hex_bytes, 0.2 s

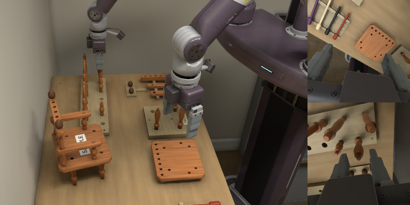R -171 801 1282, 1 100 0, -14 0 99, 40. L 103 617 729, 0 100 0, -53 0 85, 94. Base. Camera 925, 4 61 79, 100 -6 0

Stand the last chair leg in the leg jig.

7FA80790380080080093D800800800800800800000800800800
